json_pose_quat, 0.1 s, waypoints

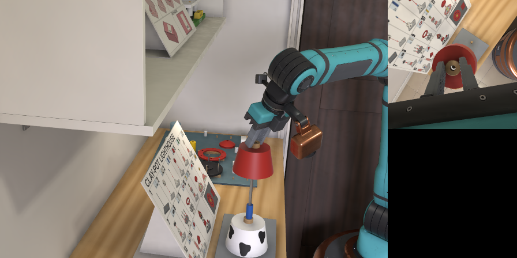R 321 621 1091, 41 -15 -90, -34 -94 0, 25. Camera -151 1630 1557, 51 -78 -37, -83 -56 3
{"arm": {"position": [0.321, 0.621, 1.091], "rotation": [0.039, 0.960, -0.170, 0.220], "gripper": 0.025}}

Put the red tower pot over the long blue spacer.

{"arm": {"position": [0.321, 0.621, 1.081], "rotation": [0.037, 0.960, -0.170, 0.221], "gripper": 0.000}}
